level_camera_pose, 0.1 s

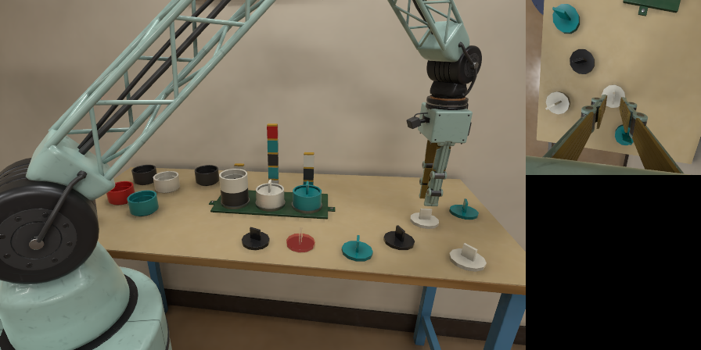R 441 420 810, 0 100 0, 14 0 99, 34. Base. Camera 1289, -1 39 92, 100 3 0
R610605452500600500514500599034 B500500500

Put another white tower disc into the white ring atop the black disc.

R610607452500600500514500599034
